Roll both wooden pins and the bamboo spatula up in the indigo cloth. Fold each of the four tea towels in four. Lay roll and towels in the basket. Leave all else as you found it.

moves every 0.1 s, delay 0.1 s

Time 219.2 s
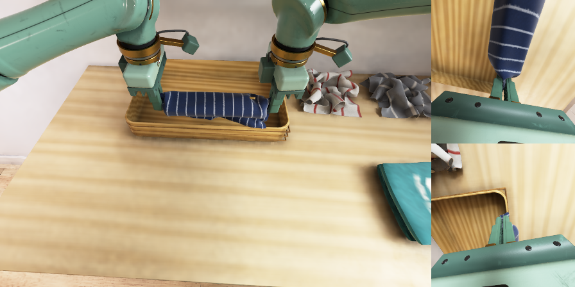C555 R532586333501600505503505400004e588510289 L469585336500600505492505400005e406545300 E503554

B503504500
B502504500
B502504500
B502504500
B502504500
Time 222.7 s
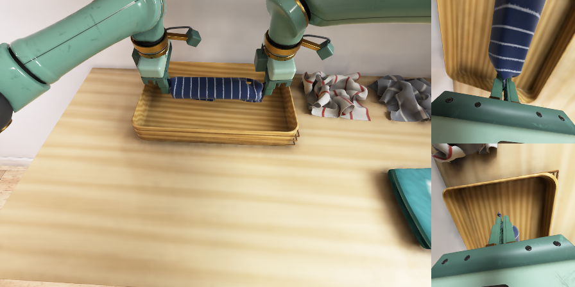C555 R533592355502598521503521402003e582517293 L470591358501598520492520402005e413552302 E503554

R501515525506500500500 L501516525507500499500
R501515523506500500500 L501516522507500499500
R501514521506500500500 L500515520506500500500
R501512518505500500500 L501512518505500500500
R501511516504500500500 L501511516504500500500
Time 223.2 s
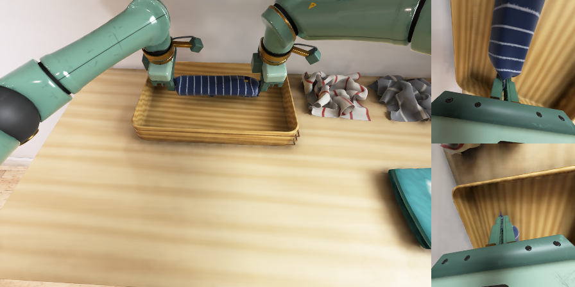C555 R534600368502595530503530405003e576525297 L471600371502595530493530405005e420558302 E503554

R500510514503500500500 L501510514503500500500
R500508513503500500500 L500510513503500500500
R500507512503500500500 L501509512503500500500
R500506512 L501507512503500500500
R500505512 L501505512
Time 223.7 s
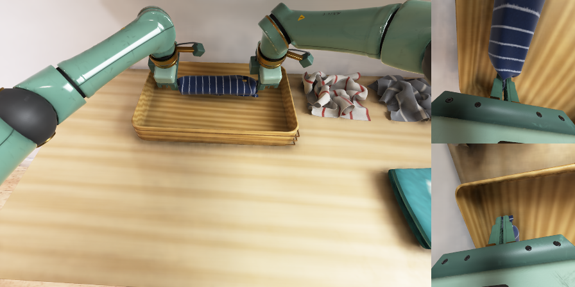C555 R534606376502594535503535406003e571532298 L472606379502594535493535406005e425560303 E503554

R500504512501500500500 L500504511
R501504511 L501503510
R501503510 L501503510
R501502510 L501502510
R500500510 L500501509
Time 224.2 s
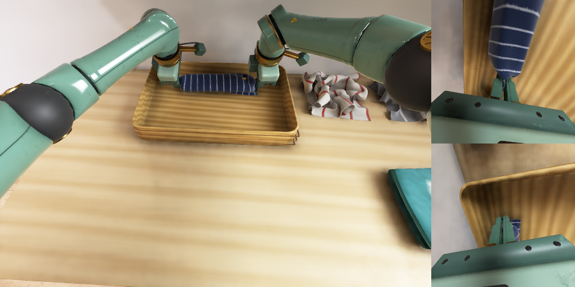C555 R535608383502594535503535406003e564538299 L472608386502594535493535407005e432559304 E503554

L500500505
R500499501
hold
hold
hold
hold
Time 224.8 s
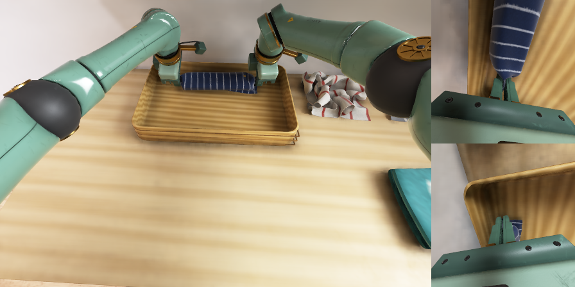C555 R535609385502594535503535406003e559541299 L472609388502593536493536407005e435558304 E503554

R500500500 L500500500
R500502500 L500502500
R499503500 L500503500500500499500
R500502500 L500503500
R500501500501500500500 L500502500
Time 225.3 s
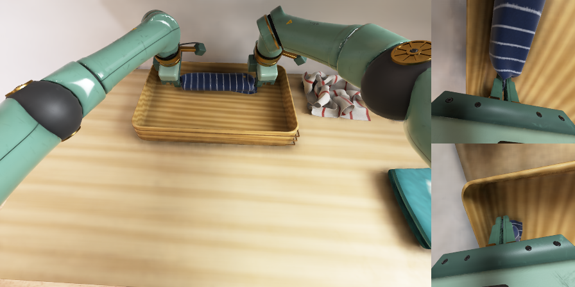C555 R535610385502594535503535406003e558542299 L472610388502593536493536407005e436558304 E503554

R500502501 L500502500
R500499500500500500500 L500499499
hold
R500498499
hold
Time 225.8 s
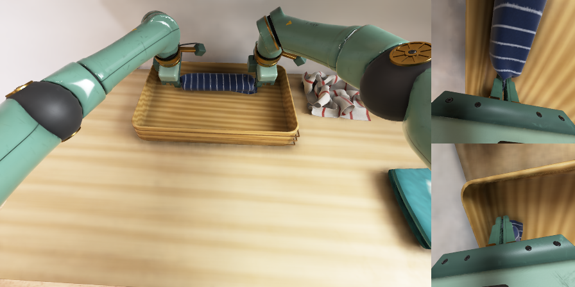C555 R535610385502593536503536407003e558542299 L472610388502593536493536407005e436558304 E503554

hold
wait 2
R500500500500500500490 L500500500500500500490
R500501501500499500514 L500502501500500500514
R500501500 L500502501500500500512
R501501500500500500531 L499502500500499500529
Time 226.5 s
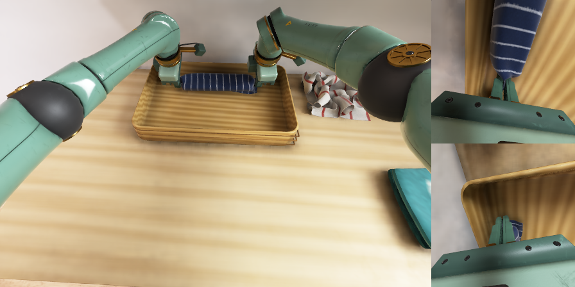C555 R535611386502593536504535407003e558543299 L472610388502593535493535407005e436558305 E503554

R502500500 L497504500
R503501500 L495503500
R507501500 L492503500500500501500
R510500499 L487502500
R511498499 L486502499
